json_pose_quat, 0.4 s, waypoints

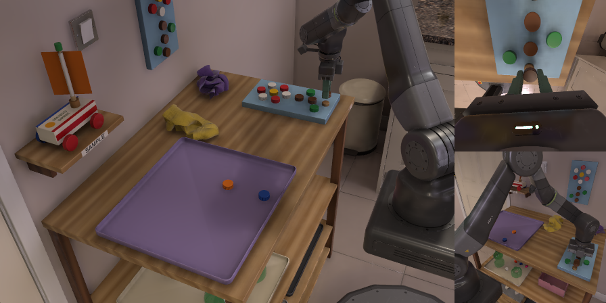R 435 -398 910, 0 0 -100, 16 -99 0, 29. Base. Camera 61 966 1750, 39 -69 -61, -89 -45 -6
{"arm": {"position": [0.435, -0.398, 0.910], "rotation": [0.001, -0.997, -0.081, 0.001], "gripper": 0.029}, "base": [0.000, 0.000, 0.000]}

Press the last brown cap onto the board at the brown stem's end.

{"arm": {"position": [0.434, -0.396, 0.909], "rotation": [0.000, -0.997, -0.080, 0.000], "gripper": 0.000}}
